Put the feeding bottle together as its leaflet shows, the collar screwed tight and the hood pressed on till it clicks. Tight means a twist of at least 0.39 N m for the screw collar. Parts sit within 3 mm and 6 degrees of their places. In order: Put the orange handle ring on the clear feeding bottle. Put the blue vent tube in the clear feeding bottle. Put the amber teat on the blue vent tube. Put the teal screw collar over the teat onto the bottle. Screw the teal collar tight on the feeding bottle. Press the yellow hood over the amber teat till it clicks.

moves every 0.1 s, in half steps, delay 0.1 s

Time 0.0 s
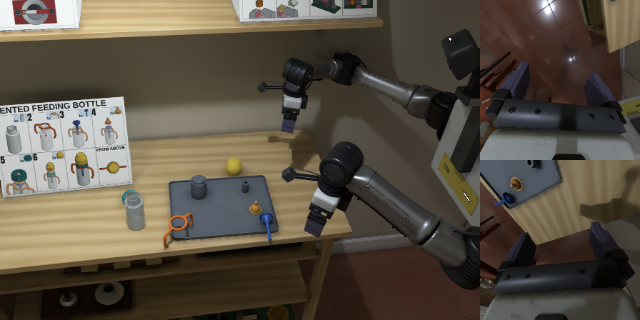C541 R549755586492599493508507599094e602738647 L557726456492599508547497588094e628708415

hold
R498502494499498503500
R493510469498496508500
R488522426495490518500
R486534378492482530500
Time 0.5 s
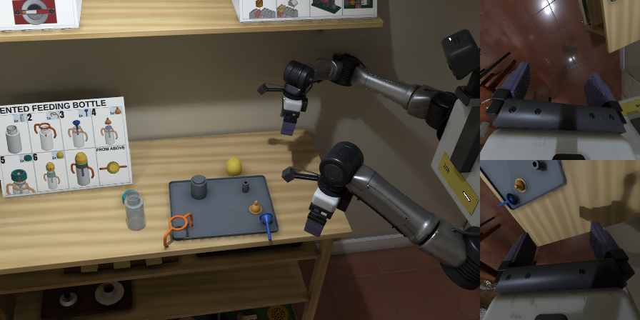C541 R548756582488599492506508599094e602739646 L557726456492599508547496588094e628708415

R496540335484472540500e458522436
R516536304476462546500e458528429
R543528285469454546500e458536418
R572516285461450542500e464542416
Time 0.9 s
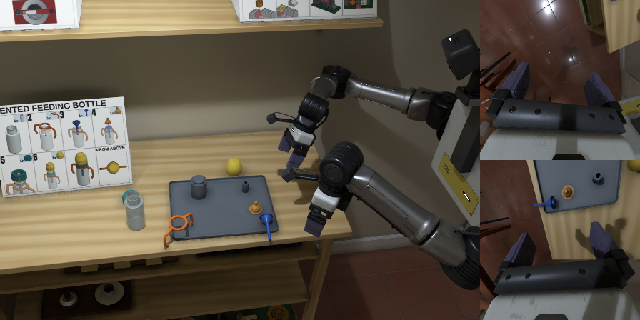C541 R549764545463589474479519596094e593744634 L557726456492599508547497588094e627708415

R596504305458450534500e471540420
R602492342459454526500e481534433
R590490387468464517500e487526453
R559490435478476510500e494516470
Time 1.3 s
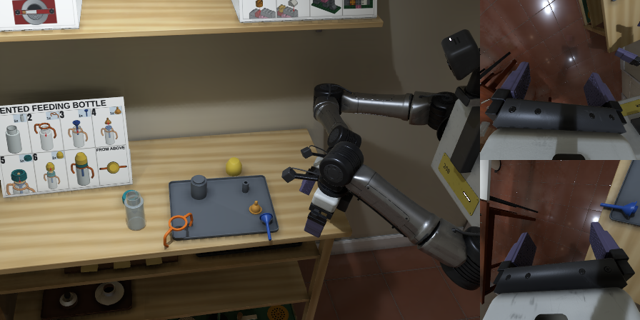C541 R568765507460568438443534575094e587752616 L557726456492599508547497588094e627708415

R525496473
R505498494
hold
hold
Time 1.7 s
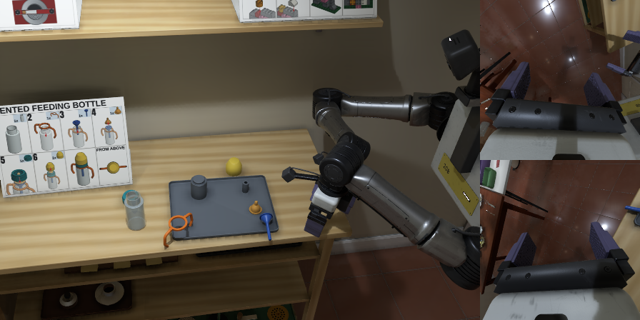C541 R574764501463562431437537568094e586754612 L557726456492599508547496588094e627709415

hold
Re504528495
Re509562482
Re514580471
Re518584466
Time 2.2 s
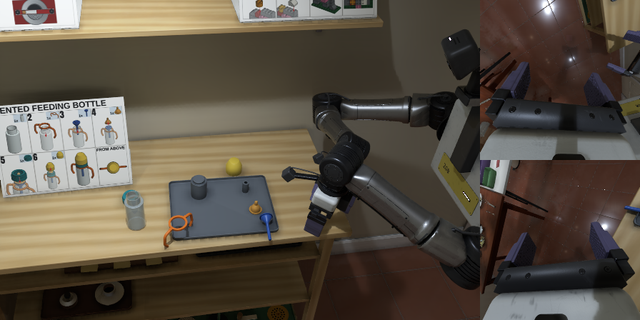C541 R573763501463562431437537568094e587760611 L557726456492599508547497588094e627708415

Re521582464
Re525580459
Re527576452
Re531572447
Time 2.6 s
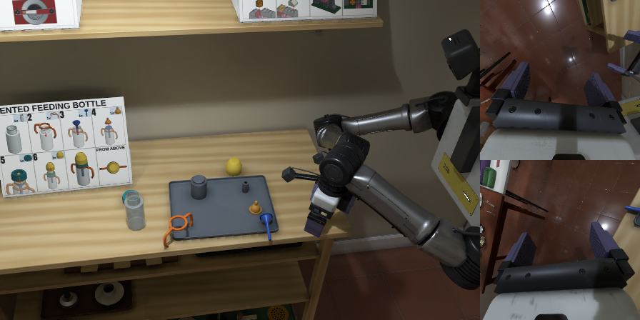C541 R573764501463562431437538568094e591777603 L557726456492599508547497588094e628708415

Re535568444
Re525546459
hold
hold
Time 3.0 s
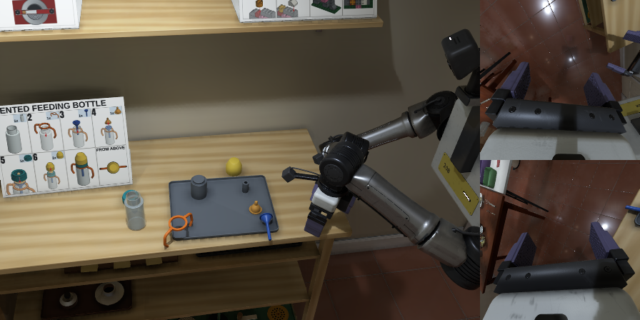C541 R574764501463562431437538568094e597791592 L557726456492599508547497588094e628708415

hold
hold
hold
R500496500 L500496500
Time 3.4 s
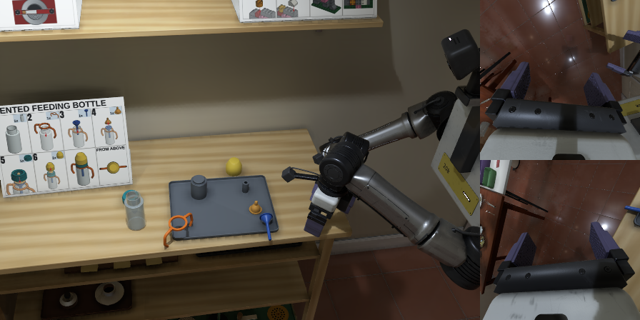C541 R573764501463562431437537568094e597791592 L557726456492599508547497588094e628708415

R500488500e502488499 L500486500e500486500
R500476500e503478501 L500476500e500474500
R500466500e503466501 L500466500e500466500
R500460500e500460500 L500460500e500460500
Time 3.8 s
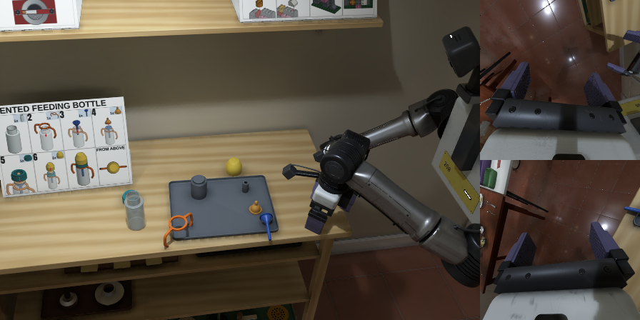C541 R574761501463562431437537568094e597788592 L557723456492599508547497588094e628706415

R500450500e497452499 L500450500e499454503
R500446500e496450498 L500446500e499452503
R500448500e496452498 L500448500e499452503
R500456500e499458498 L500456500e499456503
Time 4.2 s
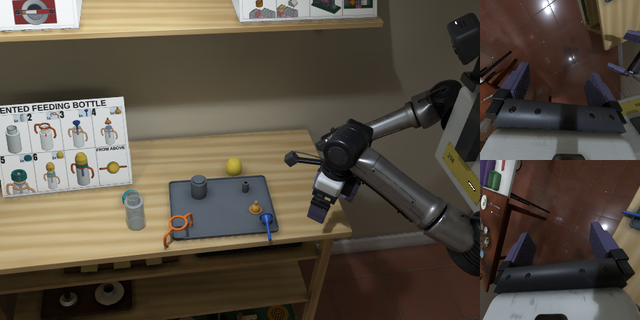C541 R574750501463562431437537568094e597779591 L557713456492599508547497588094e627696416

R500462500e500462500 L500462500e500462500
R500464500e501462502 L500464500e500462500
R500462500e501460502 L500462500e500460500
R500462500e501460502 L500460500e500460500
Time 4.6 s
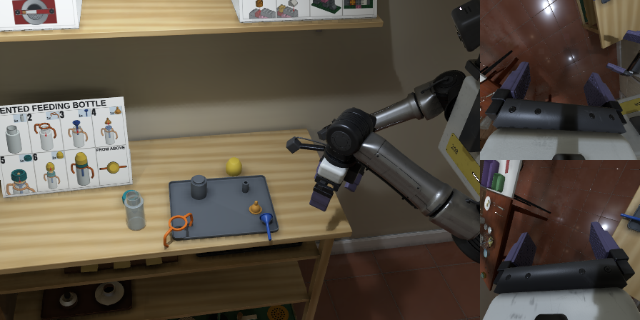C541 R574741501463562431437537568094e597770591 L557704456492599508547497588094e627687416

R500458500e500460500 L500458500e500460500
R500460500e500460500 L499460498e500460500
R500460500e501460502 L500462500e500460500
R500460500e501460502 L500460500e500458500
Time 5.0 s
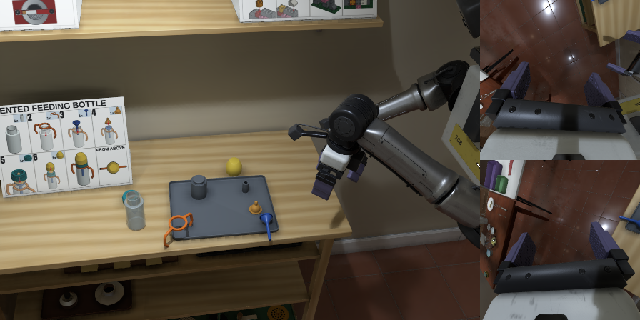C541 R574733501463562431437537568094e597761591 L557695456492599508547497588094e627678416

R500458500e500458500 L500458500e500458500
R500458500e500458500 L500456500e500458500
R500458500e500458500 L500458500e500458500
R500460500e502460499 L500460500e500460500
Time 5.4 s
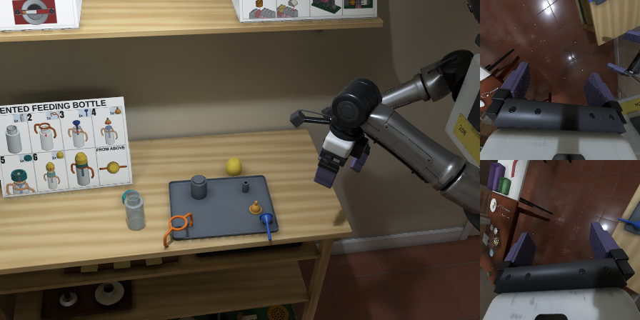C541 R574724501463562431437537568094e597752591 L557686456492599508547497588094e627669416

R500460500e500460500 L500460500e500458500
R500460500e500460500 L500460500e500460500
R500460500e500460500 L500460500e500460500
R500460500e500460500 L500460500e500460500
